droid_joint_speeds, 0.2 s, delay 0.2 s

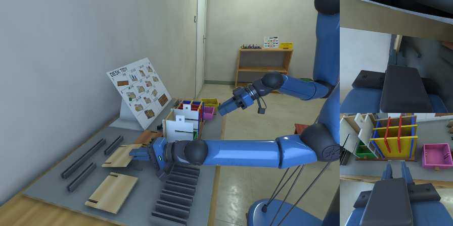R joints -37 -21 131 -24 -59 28, 432 -48 931, 80 17 -57, 21 -98 0, 28. L joints 5 9 76 36 -9 -127, 699 253 868, 97 0 -22, -22 0 -97, 5. Torso joints 675. Base. Camera 407 724 1267, 29 -86 -42, -95 -30 -4

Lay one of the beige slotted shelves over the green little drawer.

[0.00, 0.00, 0.00, 0.00, 0.00, 0.00, 0.70, 0.00, -0.04, 0.21, -0.51, -0.14, 0.52, 1.00, 0.000, 0.000, 0.000, 0.00]
